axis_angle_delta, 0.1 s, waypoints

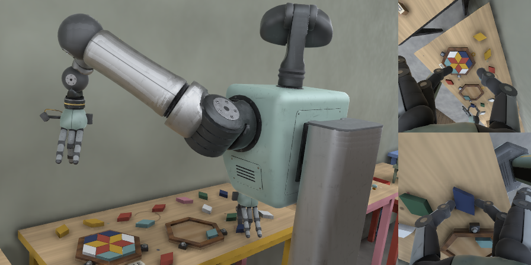R 354 -261 24, 1 0 -100, -90 43 -1, 36, tips 0 -28 145, 23 98 133, 0 27 146, -23 98 133. L 582 318 303, 0 0 -100, 83 -55 0, 47, tips 0 34 145, 23 -103 129, 0 -31 147, -23 -103 129. Base. Camera -505 818 646, 72 -67 -20, -67 -74 10

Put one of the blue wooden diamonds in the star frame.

right position: 0.0 0.0 0.6; rotation: 0.05 -0.15 -0.99 0.5; gripper: 2.0; thumb: 0.0 0.5 -0.2; index: 0.0 0.0 0.0; middle: 0.0 -0.9 -0.3; ring: 0.0 0.0 0.0
left position: 0.0 0.1 0.0; gripper: 4.8; thumb: 0.0 0.0 0.0; index: 0.0 0.0 0.0; middle: 0.0 0.0 0.0; ring: 0.0 0.0 0.0
base: 0.0 0.1 0.0
